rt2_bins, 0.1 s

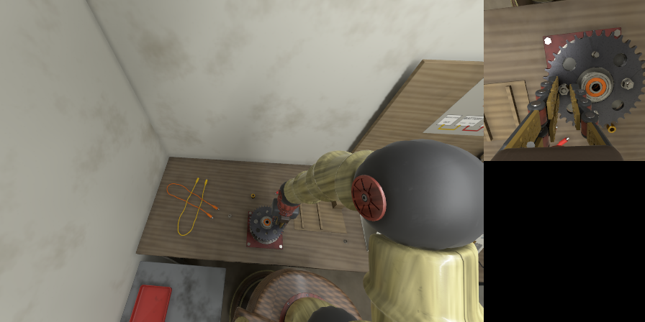R 343 161 138, -1 0 -100, -21 98 0, 16. Base. Camera 43 219 976, 53 20 -82, 35 -94 0

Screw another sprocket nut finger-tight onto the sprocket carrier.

0 128 128 128 128 128 106 255 128 128 128
